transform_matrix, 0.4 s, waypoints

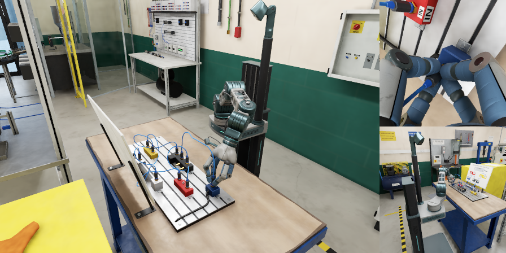R 568 554 74, 49 9 -87, -83 36 -43, 7, tips 0 -17 155, 8 0 151, 0 9 152, -16 0 155. Base. Camera 1053 1200 706, -45 -78 -43, -87 50 -1
matrix: -0.270 -0.827 0.492 0.568 -0.929 0.358 0.092 0.554 -0.253 -0.432 -0.866 0.074; gripper: 0.007; thumb: 0.000 -0.017 0.155; index: 0.008 0.000 0.151; middle: 0.000 0.009 0.152; ring: -0.016 0.000 0.155
base: 0.000 0.000 0.000

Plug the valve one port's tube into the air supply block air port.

matrix: -0.269 -0.830 0.489 0.568 -0.931 0.355 0.089 0.554 -0.248 -0.431 -0.868 0.069; gripper: 0.000; thumb: 0.000 0.015 0.132; index: -0.028 0.000 0.117; middle: 0.000 -0.028 0.117; ring: 0.028 0.000 0.114
